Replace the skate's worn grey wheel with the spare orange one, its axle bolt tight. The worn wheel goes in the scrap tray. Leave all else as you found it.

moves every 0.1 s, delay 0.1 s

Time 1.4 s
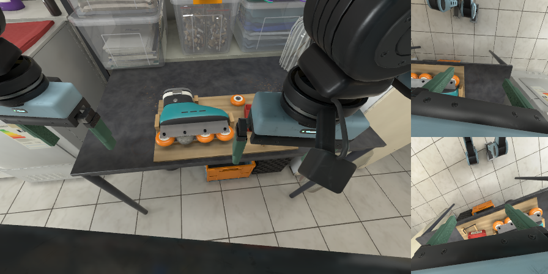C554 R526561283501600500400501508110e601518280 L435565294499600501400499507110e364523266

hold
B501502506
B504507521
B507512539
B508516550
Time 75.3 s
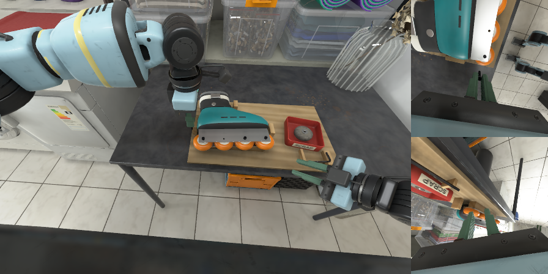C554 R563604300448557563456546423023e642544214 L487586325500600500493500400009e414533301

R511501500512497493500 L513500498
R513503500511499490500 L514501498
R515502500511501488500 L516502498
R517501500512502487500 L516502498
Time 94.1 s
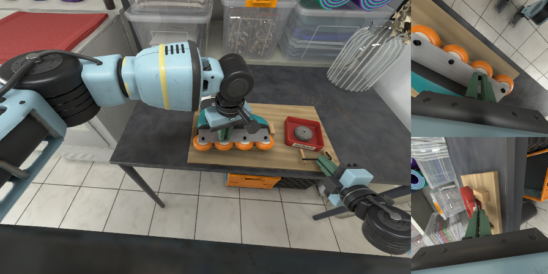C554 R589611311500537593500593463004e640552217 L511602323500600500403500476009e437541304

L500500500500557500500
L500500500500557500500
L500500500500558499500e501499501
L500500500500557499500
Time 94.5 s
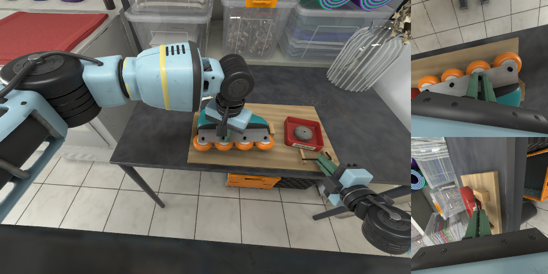C554 R589611311500537593500593463004e640552217 L511602323500600500418499558009e437541304

L500500500500557500500
L500500500500558500500e501499500
L500500500500557500500
L500500500500557500500
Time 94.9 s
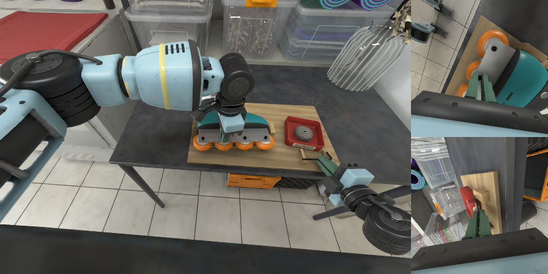C554 R589611311500537593500593463004e640552217 L511601323500600500480500598009e437540304

L500500500500557499500e499499500
L500500500500557499500
L500500500500558500500
L500500500500558500500e501499500
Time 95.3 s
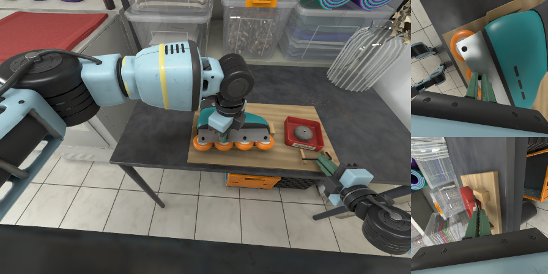C554 R589611311500537593500593463004e640552217 L511602323500600500569500573009e437540304

L500500500500557500500
L500500500500557500500
L500500500500557499500e498499500
L500500500500557499500
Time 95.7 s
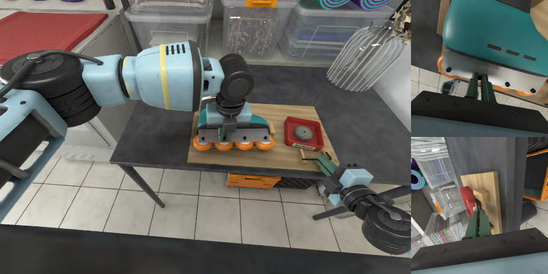C554 R589611311500537593500593463004e640552217 L511602323500600500600500495009e437541304

L500500500500557500500
L500500500500557500500e500499500
L500500500500553499500
L500500500500534499500
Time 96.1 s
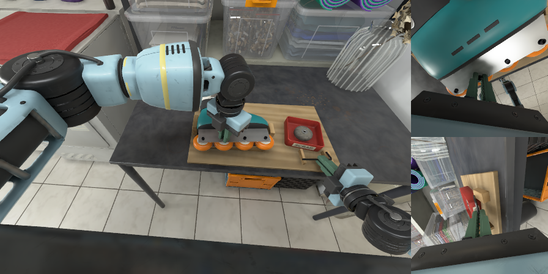C554 R589611311500537593500593463004e640552217 L511602323500600500562500422009e437540304

hold
hold
L500500500500500500500
L500500500500500500510
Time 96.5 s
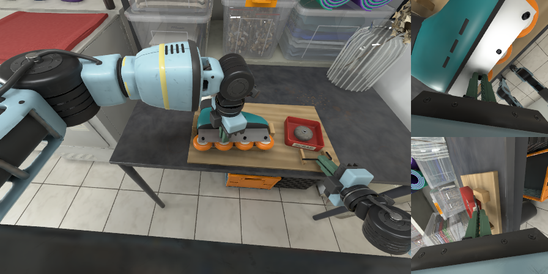C554 R589611311500537593500593463004e640552217 L511601323500600500536500407009e437540304

hold
hold
hold
L501500500500496500500
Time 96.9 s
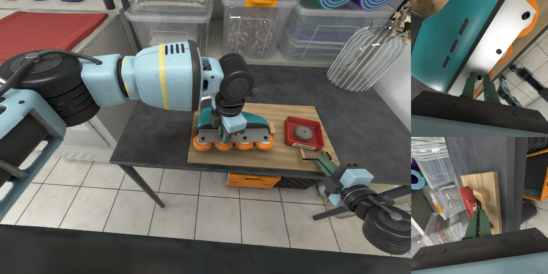C554 R589611311500537593500593463004e640552217 L511601323500600500536500407019e437540304

L500500500500476500500
L500500500499455500500e500498500
L500500500499445500500
L500500500500443501500
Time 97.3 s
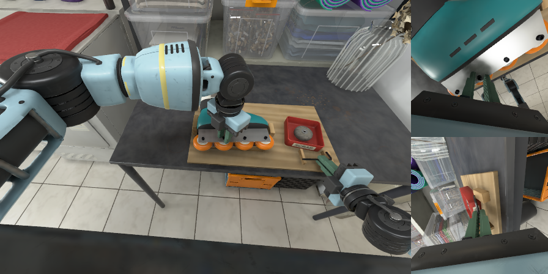C554 R589611311500537593500593463004e640552217 L511602323500600500573500432019e437540304

L500500500500443501500e501500500
L501500500500443500500
L500500500500443500500e499499500
L500500500500443500500
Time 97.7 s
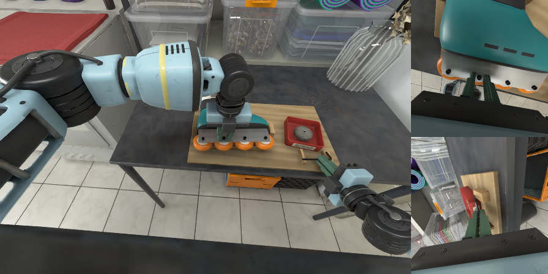C554 R589611311500537593500593463004e640552217 L511602323500600500599500510019e437541304

L500500500500443501500e500499500
L500501500499443501500
L500500500500442500500e500499500
L500500500500442500500
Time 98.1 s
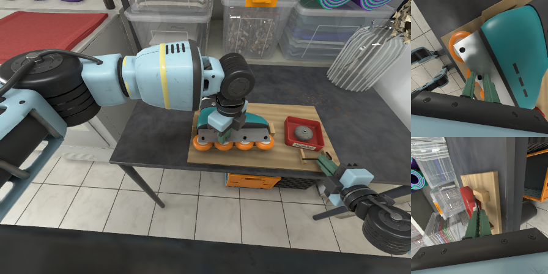C554 R589611311500537593500593463004e640552217 L511601323500600500557500582019e437540304

L500500500500443500500
L500501500499443500500e500499500
L500500500499443500500
L500500501500443501500
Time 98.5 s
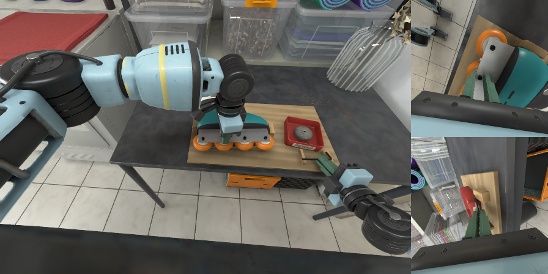C554 R589611311500537593500593463004e640553217 L511602323500600500475500597019e437541304

L500500500500443501500e501500500
L500500500500443500500
L500500500500443500500e499499500
L500500500499443500500
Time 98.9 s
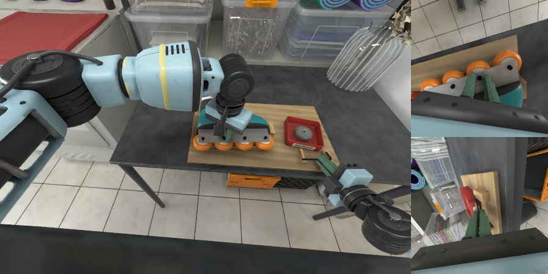C554 R589611311500537593501593463004e640553217 L511602323500600500411500545019e437541304

L500500500499443500500
L500500500500443500500e499499500
L500500500500443500500
L500500500500443500500
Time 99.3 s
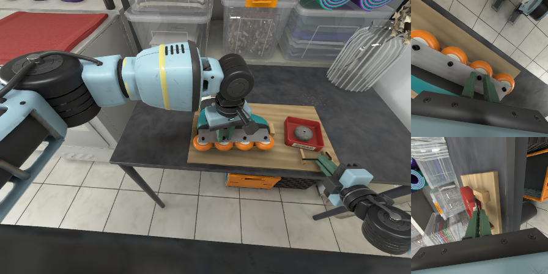C554 R589611311500537593500593463004e640552217 L511602323500600500407500462019e437541304

L500501500500443501500e501499500
L500500500500443501500
L500500500500443500500
L500500500500459500500e499500500
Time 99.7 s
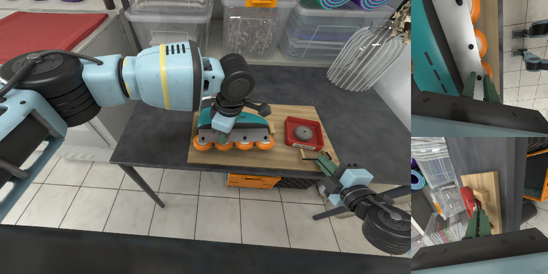C554 R589611311500537593501593463004e640552217 L511601323500600500467500405019e437540304

L500500500500483500481
L501500500500497500500
hold
L500500500
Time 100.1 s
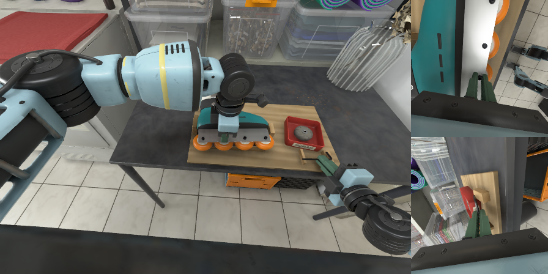C554 R589611311500537593500593463004e640552217 L511601323500600500493500400009e437540304

hold
R500499500 L500500500500517500500
R500496500 L500500500500540500500
R500492500 L500500500500553500500e500499500
R499489501499500500500 L500500500500556499500
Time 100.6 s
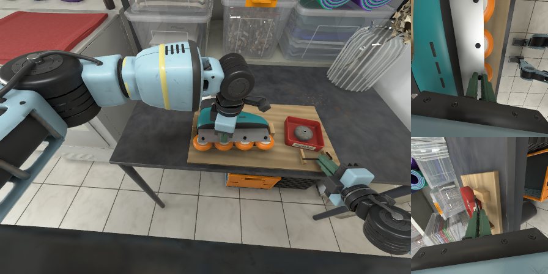C554 R589610311500538593500593462004e641552217 L511601323500600500475500403009e437541304

R497487503496501501500 L500500500500557499500e499498500
R495485505492502501500 L500500500500558500500
R493486507488502501500 L500500500500557500500
R490488509485502502500 L500500500500555500500e501499500
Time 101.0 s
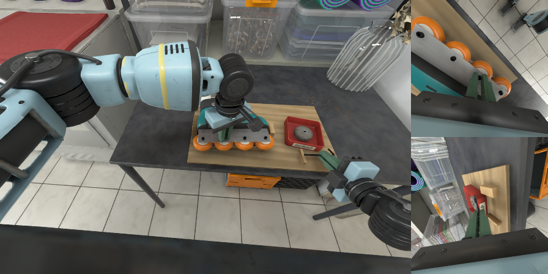C554 R588605312501544590499590456004e641549217 L511602323500600500407500464009e437540304

R488489510483503502500 L500500500500555500500
R486490510481503502500 L500500500500556500500
R486490509480503503500 L500500500500557499500e499499500
R486489509480503503500 L500500500500557499500
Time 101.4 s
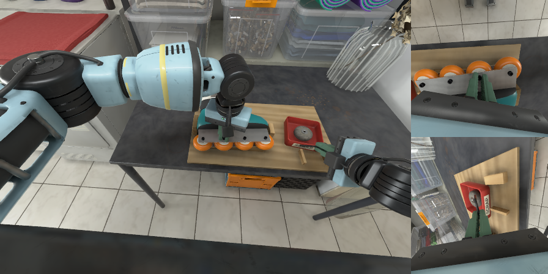C554 R583600316503565576494576436004e640551225 L511602323500600500411500545009e437541304

R486489509479503503500 L500500500500557500500
R485490509479504502500 L500500500500557500500e500499500
R485489509479504502500 L500500500500558499500
R485488509479504503500 L500500500500558499500
